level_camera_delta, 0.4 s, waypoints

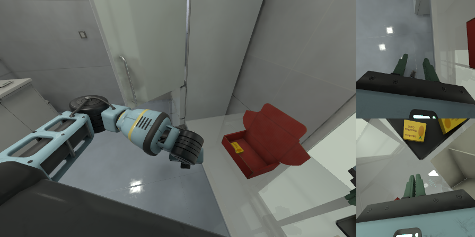R 579 460 124, 7 99 -8, -28 -6 -96, 4. L 31 450 269, 3 92 39, 99 1 -10, 41. Base. Head 14 40. Camera 594, 0 65 76, 100 0 0

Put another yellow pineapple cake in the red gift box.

R526507489500508496538 B500500500 E500500
